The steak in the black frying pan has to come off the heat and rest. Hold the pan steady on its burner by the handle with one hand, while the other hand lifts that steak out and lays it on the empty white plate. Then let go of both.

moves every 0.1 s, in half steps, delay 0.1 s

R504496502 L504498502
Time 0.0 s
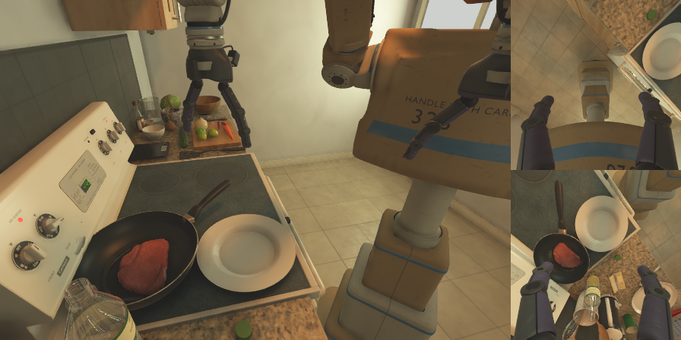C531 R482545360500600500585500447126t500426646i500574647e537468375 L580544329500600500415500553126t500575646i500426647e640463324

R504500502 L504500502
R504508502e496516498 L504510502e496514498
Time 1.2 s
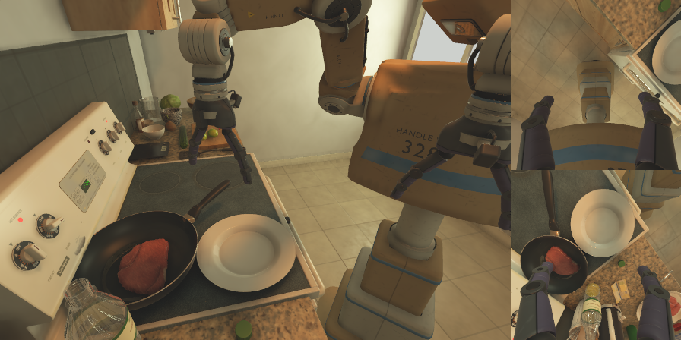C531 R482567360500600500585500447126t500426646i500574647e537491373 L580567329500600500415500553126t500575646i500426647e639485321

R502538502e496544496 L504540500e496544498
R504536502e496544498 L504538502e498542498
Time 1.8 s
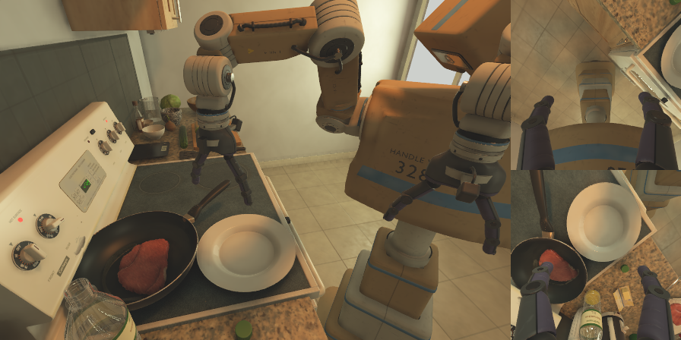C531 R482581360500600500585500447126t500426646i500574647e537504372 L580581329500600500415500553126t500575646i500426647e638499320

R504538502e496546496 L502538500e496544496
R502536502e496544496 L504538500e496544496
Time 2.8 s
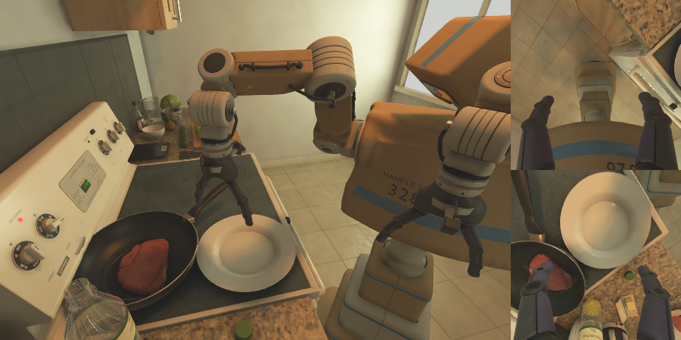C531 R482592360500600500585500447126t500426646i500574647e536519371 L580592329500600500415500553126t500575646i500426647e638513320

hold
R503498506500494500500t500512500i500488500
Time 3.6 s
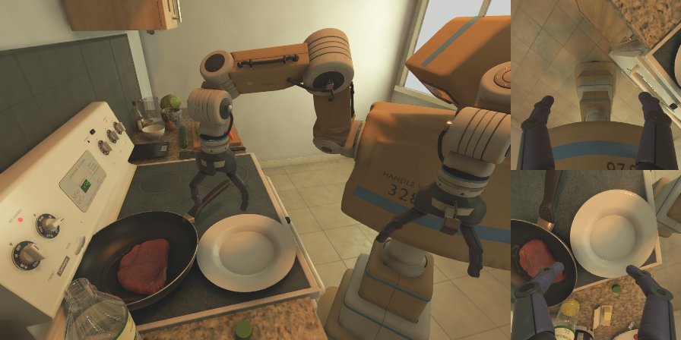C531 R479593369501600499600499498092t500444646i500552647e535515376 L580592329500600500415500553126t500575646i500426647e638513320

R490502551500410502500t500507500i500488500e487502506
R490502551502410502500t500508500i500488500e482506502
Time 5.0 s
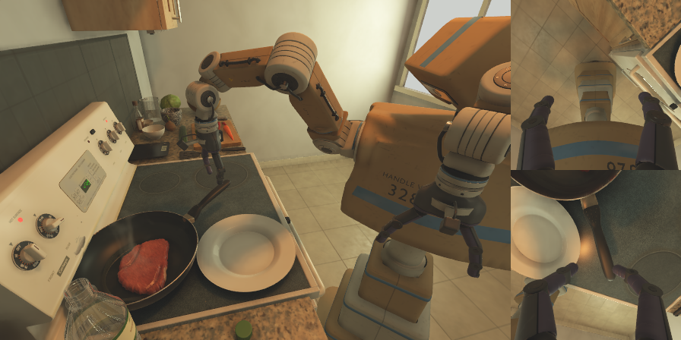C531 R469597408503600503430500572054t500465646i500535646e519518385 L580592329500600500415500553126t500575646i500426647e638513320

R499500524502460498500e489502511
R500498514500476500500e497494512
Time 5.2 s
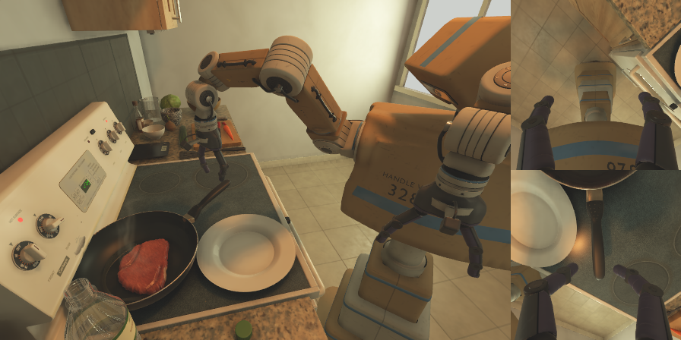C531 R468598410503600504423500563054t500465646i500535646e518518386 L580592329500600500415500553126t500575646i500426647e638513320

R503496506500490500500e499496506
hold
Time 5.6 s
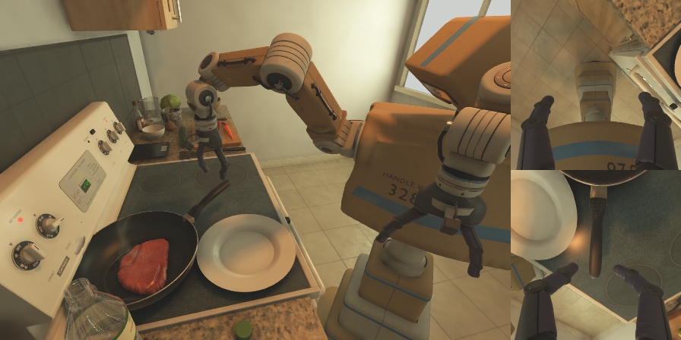C531 R468597411503600504420500560054t500465646i500535646e518517386 L580592329500600500415500553126t500575646i500426647e638513320

hold
R504496502
R506494501
hold
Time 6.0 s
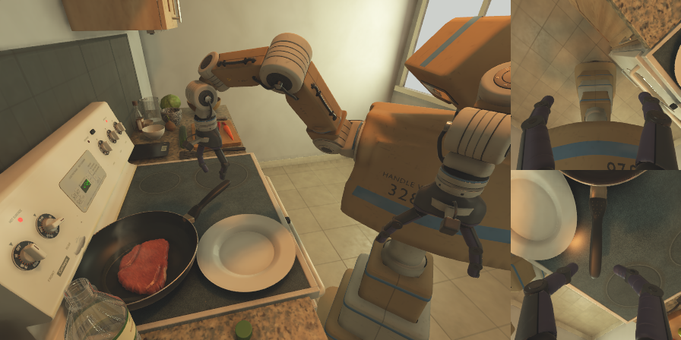C531 R468597411503600504420500560054t500465646i500535646e519517386 L580592329500600500415500553126t500575646i500426647e638513320

R504496502
hold
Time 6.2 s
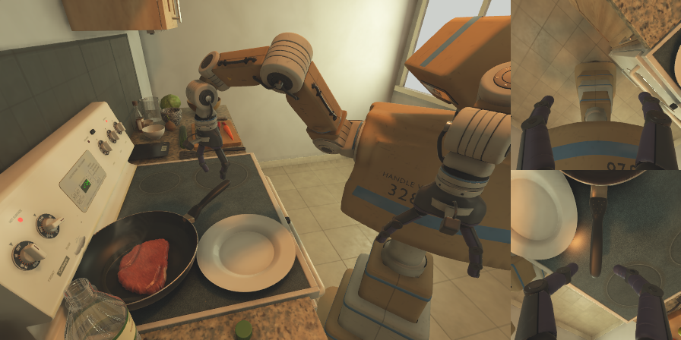C531 R469597411503600504420500560054t500465646i500535646e519517386 L580592329500600500415500553126t500575646i500426647e638513320

hold
R504506502t500499500 Lt500489500i500511500
R504518502 Lt500488500i500512500
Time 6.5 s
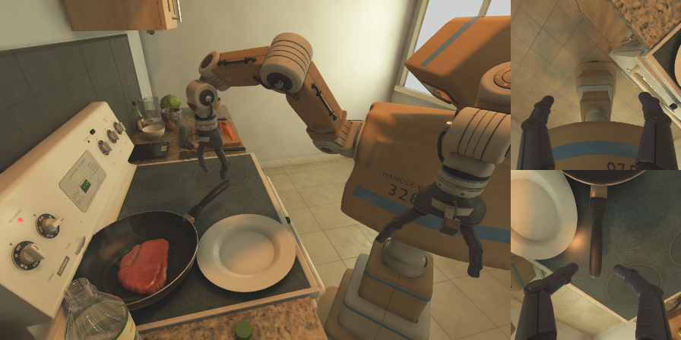C531 R469599411503600504420500560054t500464646i500535646e518518386 L580592329500600500415500553119t500568647i500433647e638513320

R502530502 Lt500489500i500511500
R502540502 Lt500493500i500510500
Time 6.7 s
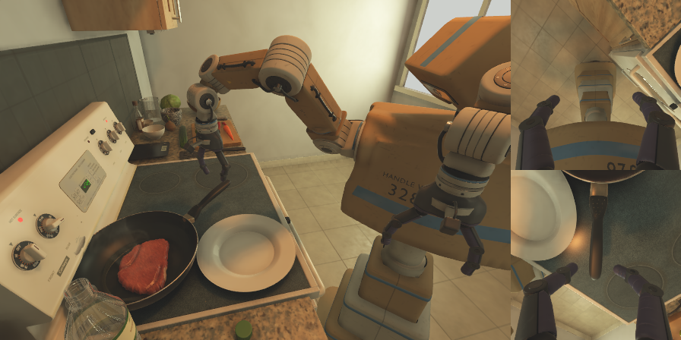C531 R469601411503600504420500560055t500464646i500535646e517520385 L580592329500600500415500553108t500563646i500438647e638513320

R504546504 Lt500494500i500511500
R504546504 Lt500495500i500511500
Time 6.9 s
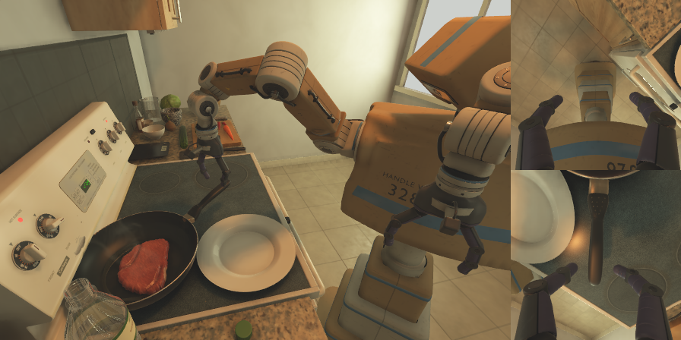C531 R469607412504600504420500560055t500464646i500535646e515523383 L580592329500600500415500553098t500558647i500444647e638513320

R504538502 Lt500494500i500511500
R504530500 Lt500493500i500511500
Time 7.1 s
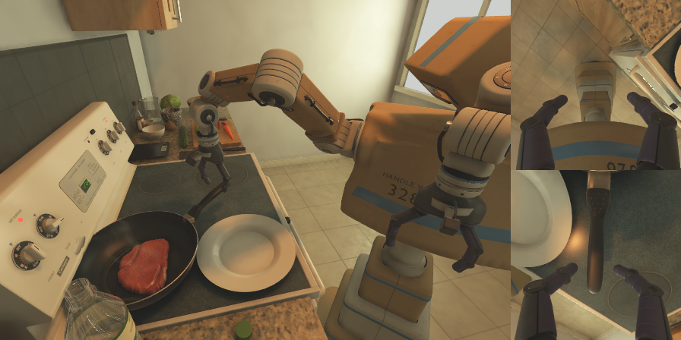C531 R469612412504600504420500560055t500464646i500535646e513525382 L580592329500600500415500553085t500554647i500452647e638513320

R510520497 Lt500492500i500511500
R515514492 Lt500492500i500510500
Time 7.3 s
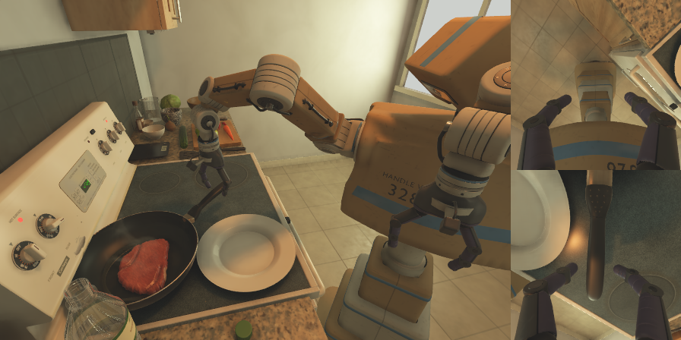C531 R469614411503600504420500560055t500464646i500535646e513527381 L580592329500600500415500553076t500550647i500457647e638513320

R523506485500502500500 Lt500492500i500505500
R530500479502506500500 Lt500492500i500504500
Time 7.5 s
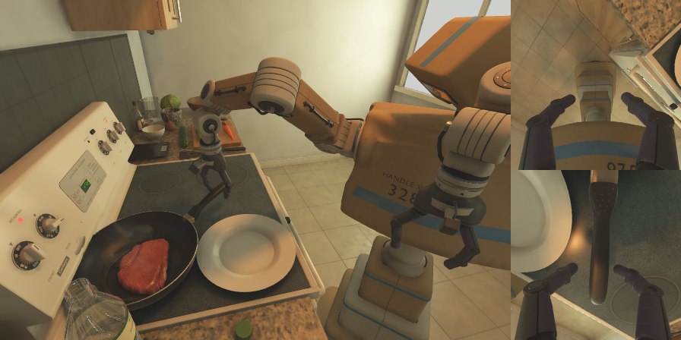C531 R471615410503600504420500560055t500464646i500535646e514527379 L580592329500600500415500553066t500545647i500462647e638513320

R537498470504514498500 L502498500498502502500t500493500
R542498461506520495500e531496474 L502496498496502504500t500500499i500507499
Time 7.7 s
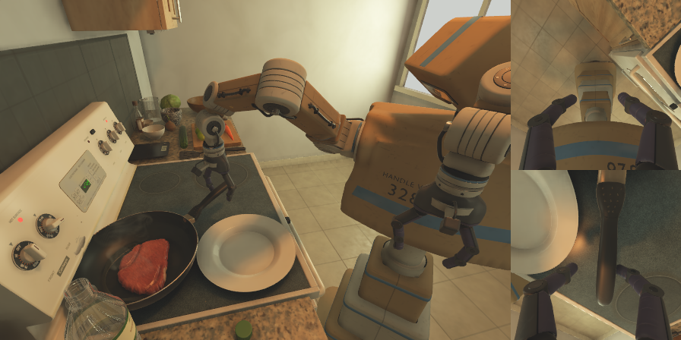C531 R476616406505600506424500566057t500464646i500537646e517527375 L580592328499600499416500554059t500539646i500464647e638513320

R545496453505526493500 L500496498495504507500t500489498i500521495
R550496444505532493500 L500496496495506509500t500494499i500507499
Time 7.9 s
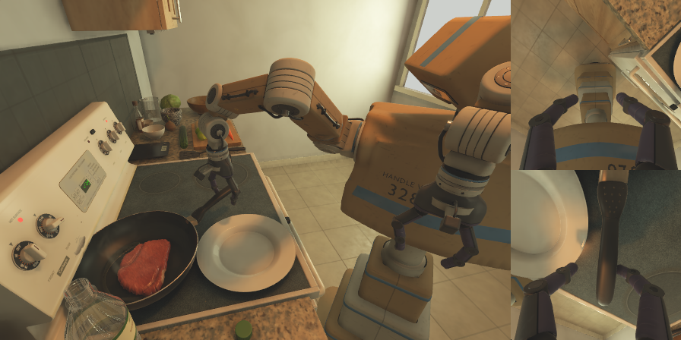C531 R479616402507599507430500571057t500464646i500537646e522526372 L580592328498600498416499555051t500538646i500471646e639512320

R551496436505534491500 L497496494491508513500t500498500i500493501
R547496430505534491500i500498500 L497496492490510515500t500503501
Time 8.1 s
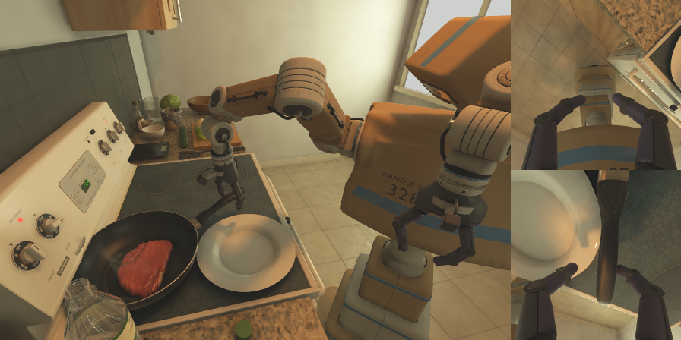C531 R485616395511599508439500580057t500464646i500537647e526526369 L579592327493600495418497557044t500534645i500473646e641511319

R542496429505534493500i500497500 L495494492488512517500
R538498425503534494500 L493492491486514520500i500497500
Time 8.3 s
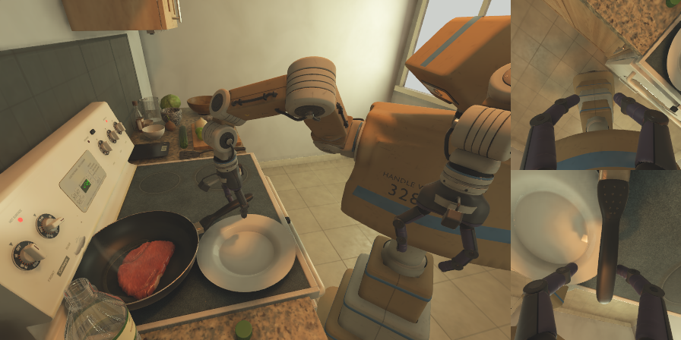C531 R490616385515598509453499588057t500464646i500537647e530526367 L578591326485598490422494562055t500536646i500465647e643511318

R534498424501534494500 L495494490484516520500
R529496420500536496500i500497500e509488507 L493494491484516522500
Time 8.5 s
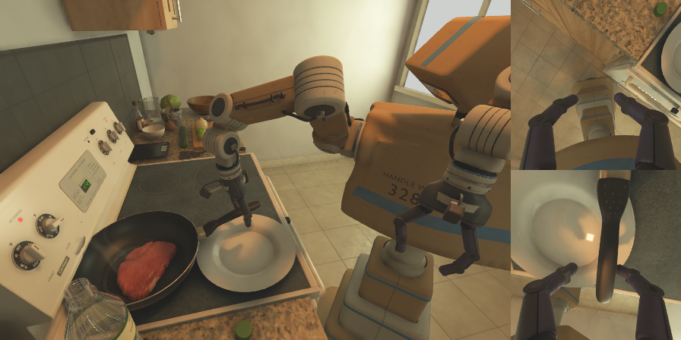C531 R493616378518598508462499592056t500464646i500537647e533525366 L577591325479597486425493566055t500536646i500465647e645509318

R523496419500536496500 L493494489484516522500
R517496418500536498500i500497500 L495494489484514522500
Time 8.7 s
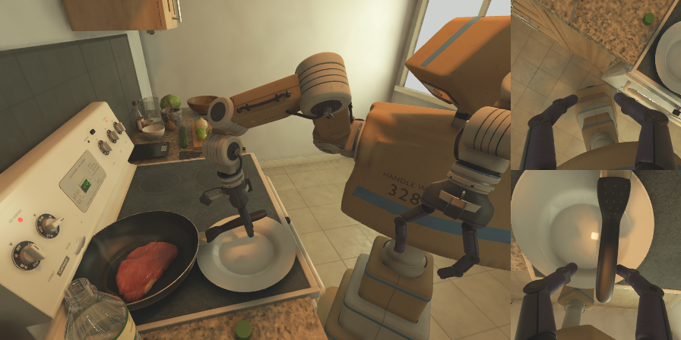C531 R496616367521598506477499597056t500464646i500536647e533524367 L575590323468593481431491572055t500536646i500465646e647509317

R511498416500538498500 L493494489484516522500
R507498415498538500500 L493494487483516524500
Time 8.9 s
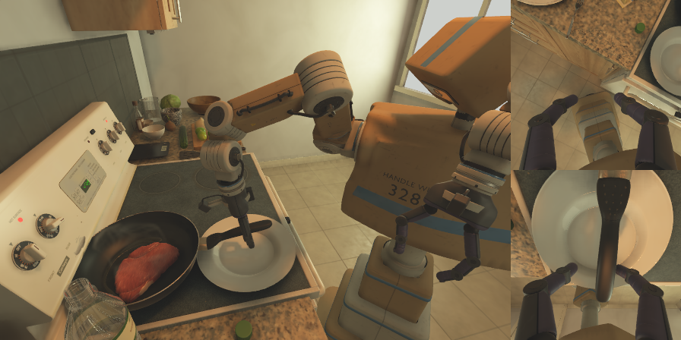C531 R497616360522598504488499599055t500464646i500536647e533524368 L574590322461590479435490575055t500536646i500464646e650508316

R501496417496536502500 L493494487482514522500
R497496418498536502500e478516498 L495494489484514522500
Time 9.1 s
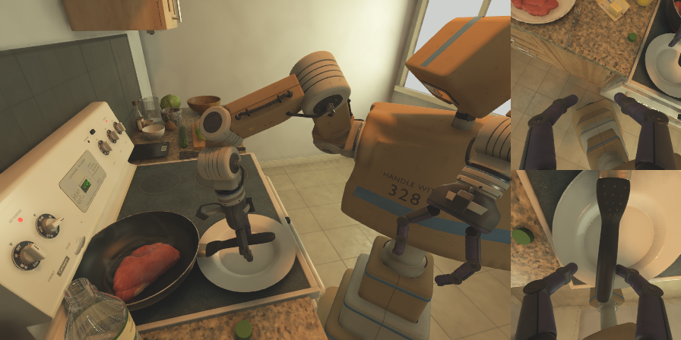C531 R496616351522598500501499600055t500464646i500536647e531524368 L573589320453585475440490579055t500536646i500464646e651508316

R492498426498532502500e475524493 L493494489484516522500
R491498435498528502500e477526490 L493496487484516522500
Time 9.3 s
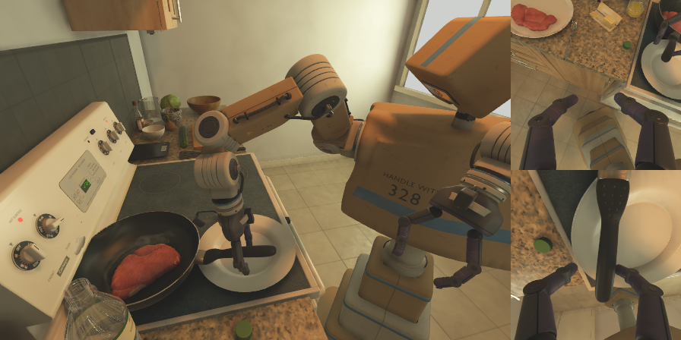C531 R495616340521598497516499599055t500464646i500536647e529527367 L571589318443577473447490584055t500536646i500464646e653508314

R490496447498524502500e479520496 L493496487484516522500
R491496459498520502500 L493496489484516522500
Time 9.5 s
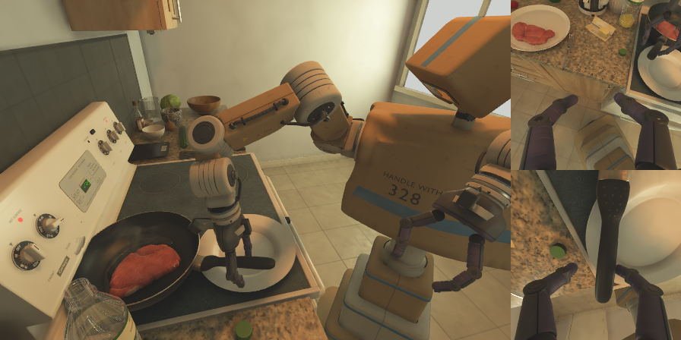C531 R494616335520598496524499597055t500464646i500535647e527529367 L570588317435571472453491588055t500536646i500464646e653508313

R495498472498514502500 L493496489484516522500
R498496482498508502500 L489496491484516522500
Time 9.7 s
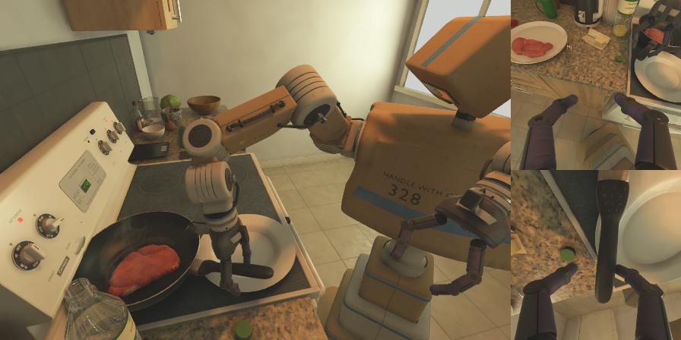C531 R493616332519598495528500596055t500464646i500535647e525530367 L569588316430566472458492590055t500536646i500464646e654509311

R501486492i500498499 L483500494486516522500
R502474502 L475504495488518521500
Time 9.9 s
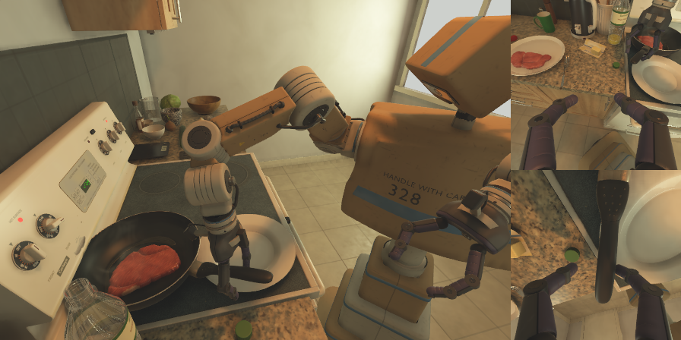C531 R493614331519598494529500596055t500464646i500535647e525530367 L565588315422557474465495594055t500536646i500464646e653511308

R505456510500502500500 L466506500488520521500
R504444514500500502500i500499500 L458510503488520521500e478554446
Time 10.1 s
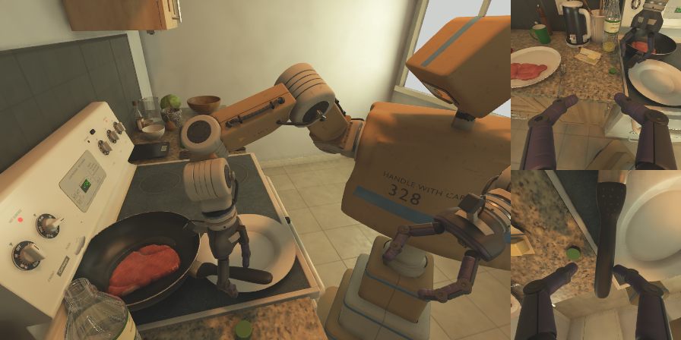C531 R493611332519598494530500595054t500464646i500534646e525527369 L562589315417551477471496596055t500536646i500464646e651515303

R491436525501492508500i500501501 L451516509492522519500e477568438
R474434537500484514500i500502501 L441520513494524519500e478586428
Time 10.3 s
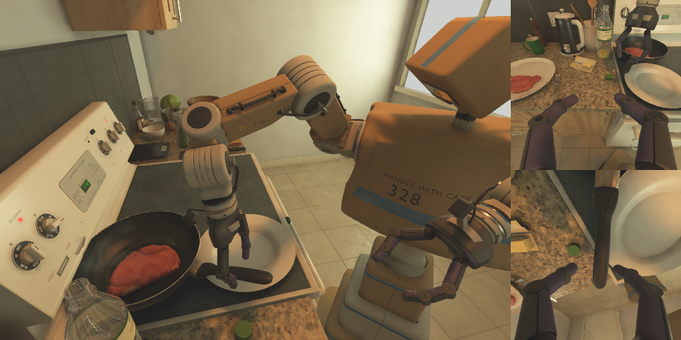C531 R491602335515599494526502596054t500464646i500535647e527524371 L554591316411543484481498598055t500536646i500464646e648521298

R453452545498474522500 L435522515496524517500
R433474552499466528500 L432524518498522514500
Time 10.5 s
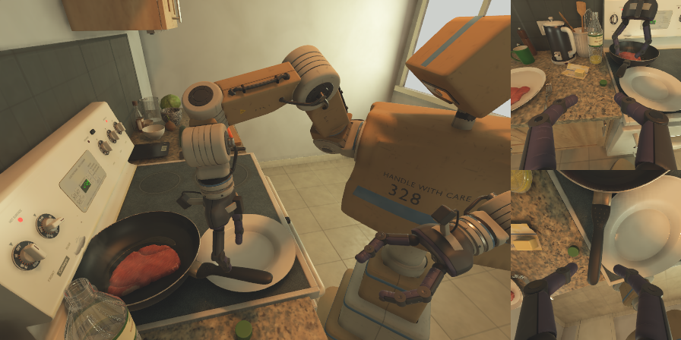C531 R486599339509599494519504598055t500464646i500535647e529521372 L549593317409539489487498599055t500536646i500464646e645531291

R426484554498462532500e517502490 L430524520498522514500
R424486555498462532500e517504488 L430522522499522512500
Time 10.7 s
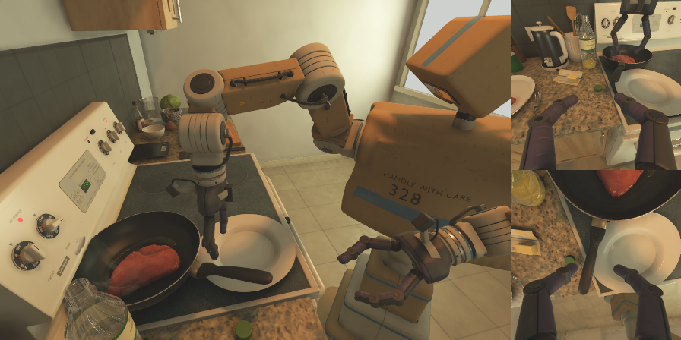C531 R477597344498600494504506600055t500464646i500535647e531521371 L541596319406535495495499600055t500536646i500464646e642540288

R422484557498462534500e511508487 L430524524499522512500
R424486557498462534500 L432522524501522512500
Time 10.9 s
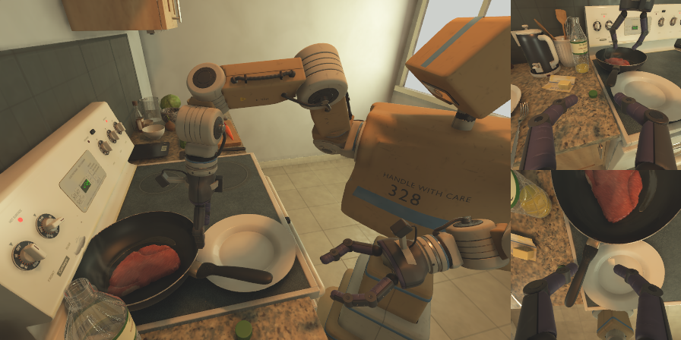C531 R466595352484598490485507599055t500464646i500535647e532521370 L531600322405531504504500600055t500536646i500464646e637547287

R426488554500464534500 L438522521501520510500
R429488552500466532500 L446518518501518508500
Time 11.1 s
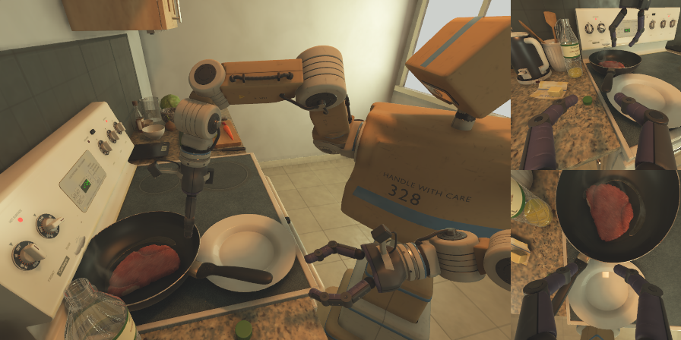C531 R457594357474596487472505596055t500464646i500535647e532523369 L524603324405528510510500599055t500536646i500464646e633553288

R439488545499470528500 L456514517501516508500
R450488538499474524500 L466510516501512506500
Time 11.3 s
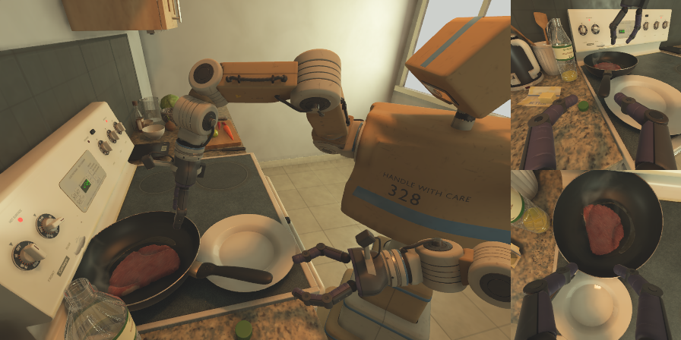C531 R452594361468593484463503593055t500464646i500536647e529524370 L520604325405526514515500599055t500536646i500464646e630557289

R467490526498482518500 L477506511500508504500
R480494518499488512500 L487502506500506504500
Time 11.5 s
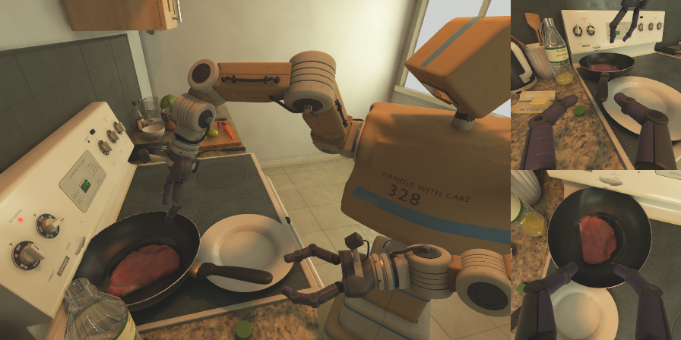C531 R446593364462590480455501589055t500464646i500536647e528524370 L516605326405525517518500598055t500536646i500464646e628560291

R491496509 L494500505
R500496504
